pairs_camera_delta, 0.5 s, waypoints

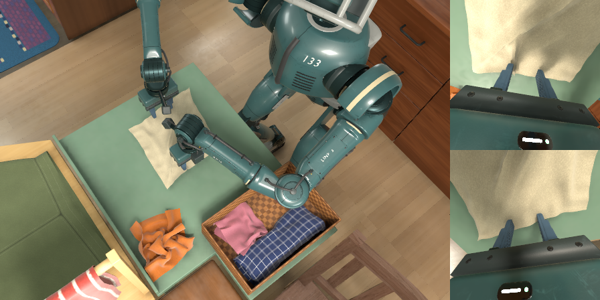R -199 -128 1367, -4 42 91, -82 51 -27, 48. L -99 32 1298, -4 42 91, 81 -52 27, 48. Base. Camera 1212, 4 -42 -91

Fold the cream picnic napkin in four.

R: position x=+0 y=+5 z=+10 grip=-3 | L: position x=+1 y=+6 z=+12
